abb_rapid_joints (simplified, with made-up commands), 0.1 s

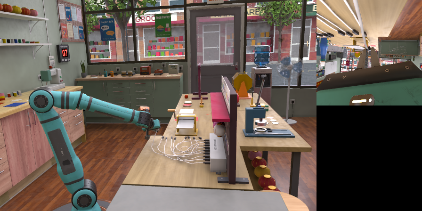R joints -28 -19 132 66 48 -109, 417 359 77, 13 83 -54, -97 -1 -24, 10. Camera 837 -1277 611, -23 95 -22, 97 23 -4
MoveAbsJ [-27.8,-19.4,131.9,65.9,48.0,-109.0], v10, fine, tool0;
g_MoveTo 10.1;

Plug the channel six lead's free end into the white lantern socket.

MoveAbsJ [-24.4,-23.7,132.9,65.9,39.7,-110.9], v300, fine, tool0;
g_MoveTo 0.1;
